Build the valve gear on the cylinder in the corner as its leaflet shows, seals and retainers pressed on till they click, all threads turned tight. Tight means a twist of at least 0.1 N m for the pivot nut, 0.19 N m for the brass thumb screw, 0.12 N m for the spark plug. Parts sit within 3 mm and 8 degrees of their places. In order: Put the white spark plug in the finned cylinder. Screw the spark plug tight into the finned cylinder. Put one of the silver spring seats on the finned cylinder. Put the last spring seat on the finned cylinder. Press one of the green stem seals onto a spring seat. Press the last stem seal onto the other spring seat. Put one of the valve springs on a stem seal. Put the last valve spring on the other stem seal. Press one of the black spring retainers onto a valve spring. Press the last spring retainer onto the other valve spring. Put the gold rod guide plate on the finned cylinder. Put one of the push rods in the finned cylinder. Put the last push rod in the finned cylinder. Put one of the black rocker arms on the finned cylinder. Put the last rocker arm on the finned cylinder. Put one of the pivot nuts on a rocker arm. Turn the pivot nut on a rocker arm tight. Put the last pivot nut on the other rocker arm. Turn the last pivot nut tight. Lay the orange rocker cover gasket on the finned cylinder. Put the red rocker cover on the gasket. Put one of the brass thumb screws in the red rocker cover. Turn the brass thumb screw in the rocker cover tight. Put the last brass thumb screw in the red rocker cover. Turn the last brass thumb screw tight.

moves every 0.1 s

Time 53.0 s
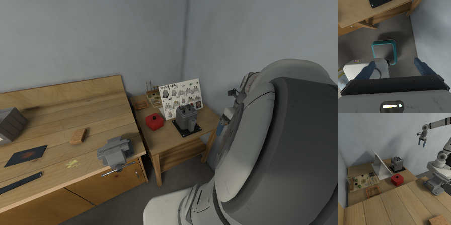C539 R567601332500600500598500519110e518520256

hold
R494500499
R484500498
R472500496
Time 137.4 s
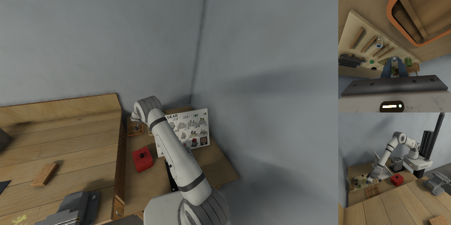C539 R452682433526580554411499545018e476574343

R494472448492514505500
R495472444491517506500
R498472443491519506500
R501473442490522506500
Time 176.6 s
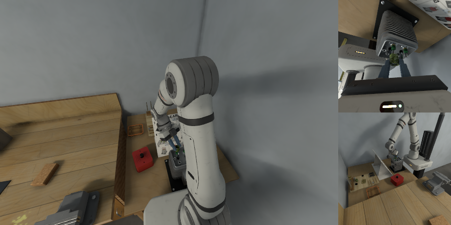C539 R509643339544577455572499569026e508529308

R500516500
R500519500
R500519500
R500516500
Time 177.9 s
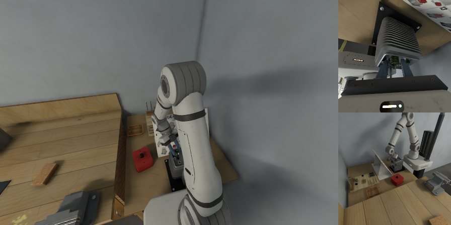C539 R508654339544577455573499569034e505533315

R500500499
hold
hold
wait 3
R500490500
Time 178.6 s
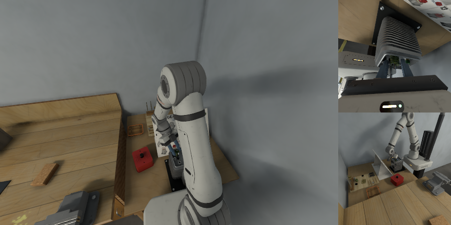C539 R509653339544577455572499569034e505533315

R500480501
R499468505500498501500
R497462512500496502500
R493458527501491505500
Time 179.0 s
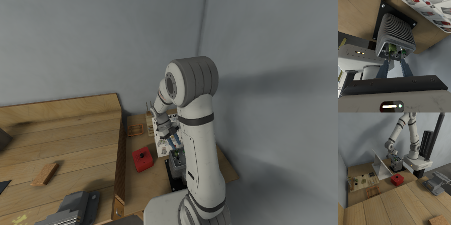C539 R508639343544579457570500572034e508529308

R489459541501487508504
R486463551502483510500
R485469555502480511500
R484474557502477511500
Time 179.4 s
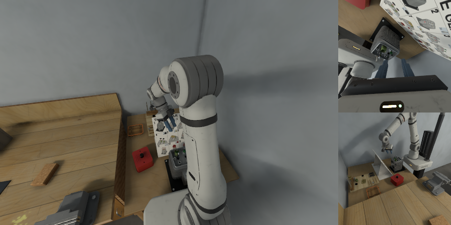C539 R502624364541586470548507587038e509528306

R483479559502475511500
R482485561503473510500
R482491563503471510500
R481498563503470509500
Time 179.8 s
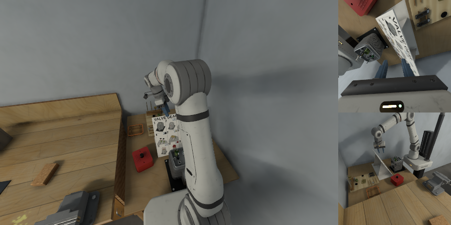C539 R495618390536593488509509599038e507532314

R481504563504469508500
R481511562505468507500
R482517561505467506500
R483525559505467504500
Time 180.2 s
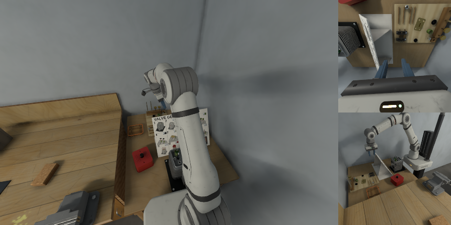C539 R488623415528596508464503593038e504540325

R483531556506467502500
R483535553506468501500
R483538551506469500500
R484543548506470499500
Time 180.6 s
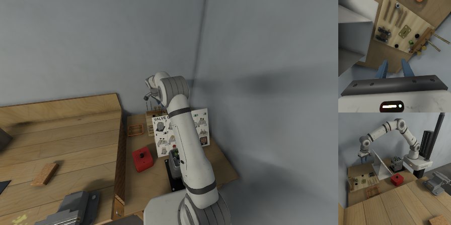C539 R481638437520595526426497568038e500551337

R485547545507472499500
R486549542507473498500
R487551541506474497500
R488553538506476496500
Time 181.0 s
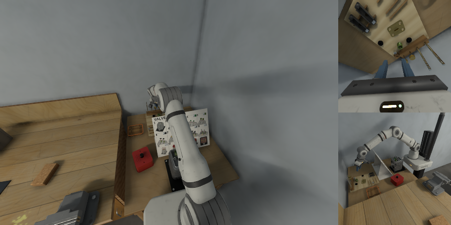C539 R476658455511592539406497535038e498567349

R489553535506478496500
R491547527505482497500
R493539520504487498500
R496530511503493499500
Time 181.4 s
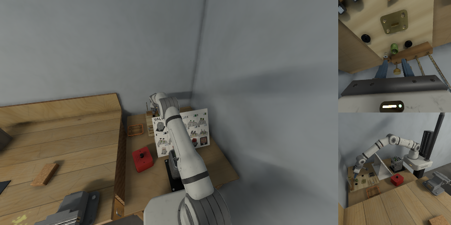C539 R472676465506589546401500512038e496585357

R498523505502497500500
R500513501
hold
hold
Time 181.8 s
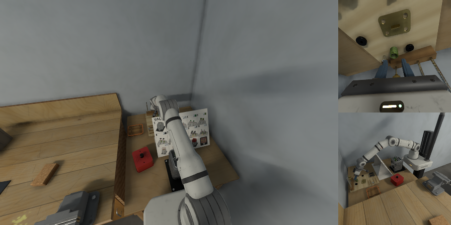C539 R472681466505588547401500511038e496589359

hold
R500508501
R500515501
R500517500
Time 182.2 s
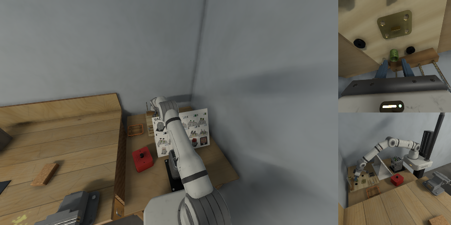C539 R472685466505588547401500511038e496591359

R500512500
R500508499
R500506499
R500503500
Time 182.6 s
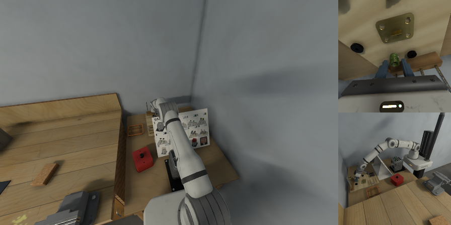C539 R472688466505588547401500511038e496594360

R500501500
hold
R500499500500499500462
R500499500
hold
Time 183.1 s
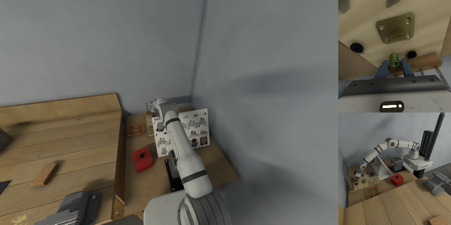C539 R472688466505588547401500510036e496594360

hold
hold
hold
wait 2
R500490500
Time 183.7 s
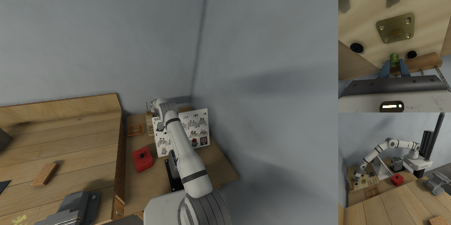C539 R472688466504588547401500510026e496594360

R500480499
R501467497500501500500
R502460494500503501500
R504449489499505502500
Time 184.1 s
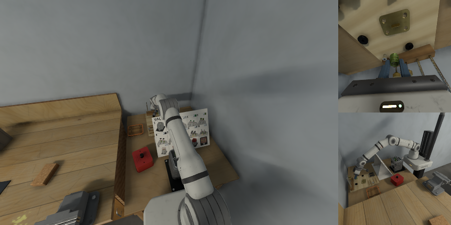C539 R473676465505588547401499512026e497585358

R508444482498507503500
R511443475498511504500
R514446469497514506500
R515450464496517507500
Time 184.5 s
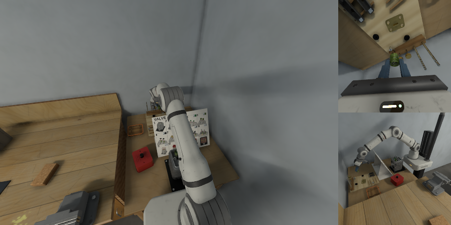C539 R477653456506589544404493526026e500565348

R518453460495519508500
R519457457495522508500
R520460455494525509500
R521463453493527509500
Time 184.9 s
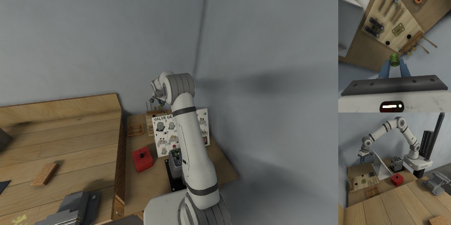C539 R484635438507593537418484555026e506546334

R522466451492529509500
R522469449492532509500
R523471448491534509500
R524474447489537508500
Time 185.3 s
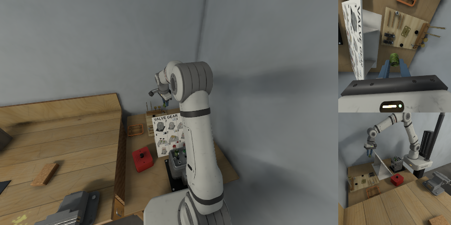C539 R493621417507597524453482586026e512534318

R524477446488540507500
R524482445487543505500
R524486444486545503500
R524492444485545500500
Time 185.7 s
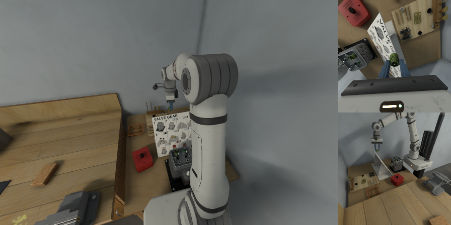C539 R503613394507600503512496599026e517527305

R523498445485546498500
R521506445485546495500
R521512445484545492500
R519521446484542490500
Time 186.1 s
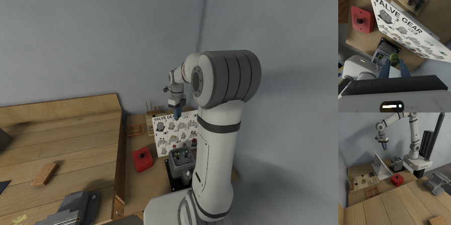C539 R511615370506597478570512570026e521524298

R518528447486539488500
R516533449488533487500
R514535453490527488500
R510534463493520490500
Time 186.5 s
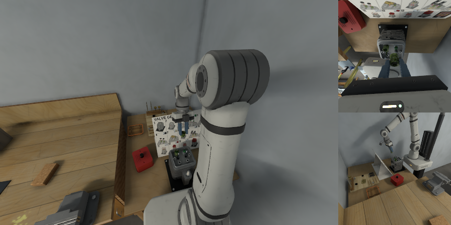C539 R518628349506591458596506526026e522523297

R507530473496513493500
R504524485498507496500
R502519494
R501511499
